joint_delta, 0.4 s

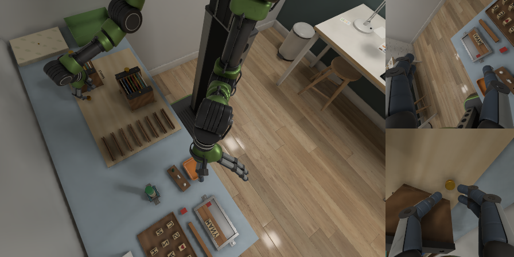R joints -10 30 50 -21 -112 -22, 594 -181 68, 12 -9 -99, 83 55 5, 30, tips 0 -24 145, 12 23 147, -12 23 147. L joints 38 0 133 0 -110 91, 336 535 319, -18 68 -71, 67 -45 -59, 126, tips 0 75 145, 12 -74 147, -12 -74 147. Torso joints 751. Base. Camera 521 545 917, -30 -30 -91, -83 55 9

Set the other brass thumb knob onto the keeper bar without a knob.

R500513463504519509500t500500500i500499500m500501500 B500500500
